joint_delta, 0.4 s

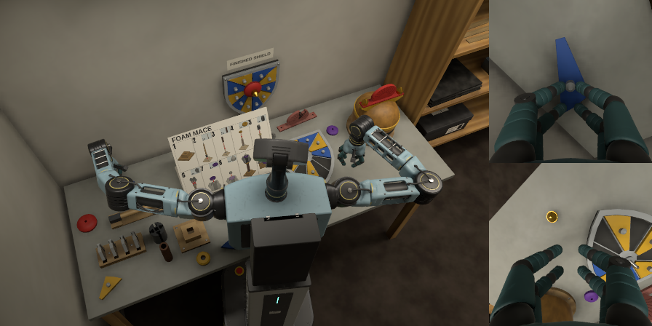R joints 114 97 -111 132 90 -94 -35, 333 -361 134, 0 0 -100, 34 94 0, 22, tips 19 -19 131, 19 19 131, -19 19 131, -19 -19 131. L joints 106 81 -128 64 -77 71 141, 403 629 34, 0 0 -100, -94 33 0, 12, tips 19 14 131, 19 -14 131, -19 -13 131, -19 13 131. Torso joints 618. Base. Camera -562 154 1515, 56 -5 -83, -10 -100 0

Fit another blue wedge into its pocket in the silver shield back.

R500500500500500500500501i500500500m500500500r500501500 L614561582603394665567497t500499500i500502499m500500500r500500500 B500500500
